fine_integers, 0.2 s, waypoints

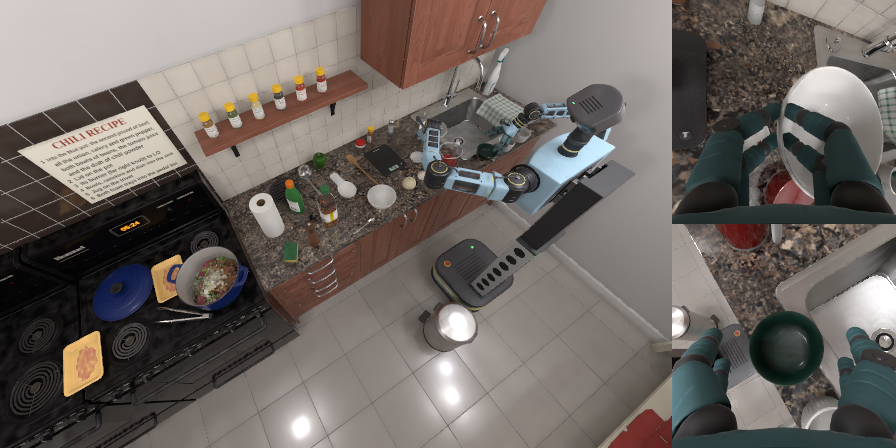R 411 -186 93, 26 47 -85, 86 -52 -3, 112, tips 19 -70 129, 19 71 128, -19 70 129, -19 -70 129. L 632 141 156, 52 -39 -76, -8 -91 40, 0, tips 19 6 130, 19 -8 130, -19 -10 130, -19 4 130. Base. Camera -175 1110 1186, 48 -22 -85, -52 -85 -7
41065,-18569,9322,-24124,-13475,-6772,11170,1881,-6985,12855,1857,7064,12832,-1857,6965,12928,-1857,-6976,12867,63238,14056,15614,26087,470,7579,0,1866,617,12958,1857,-834,12999,-1857,-988,12985,-1857,365,13024,0,0,0

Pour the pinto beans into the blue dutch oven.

41045,-18548,9338,-24099,-13470,-6772,11134,1872,-7061,12851,1857,7113,12820,-1857,6974,12921,-1857,-6982,12860,66761,8075,12218,26312,-582,7393,0,1897,-1595,11553,1857,2954,9711,-1857,2016,10985,-1857,-2528,11026,-1,-1,-1
